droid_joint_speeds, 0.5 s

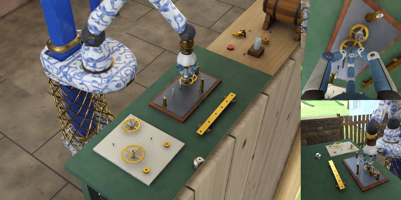R joints -35 29 -9 111 8 39 21, 446 198 891, 1 2 -100, 100 -1 1, 7, tips 0 -11 146, 11 6 146, -9 5 146. Torso joints 531. Base. Camera 1177 -971 2094, -45 55 -70, 79 61 -4

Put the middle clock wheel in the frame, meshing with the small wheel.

[0.01, 0.03, 0.01, 0.01, 0.01, -0.03, -0.01, 1.00, 0.001, -0.012, 0.006, 0.015, 0.009, 0.011, -0.015, 0.006, 0.010, 0.000, 0.000, 0.000, 0.000]
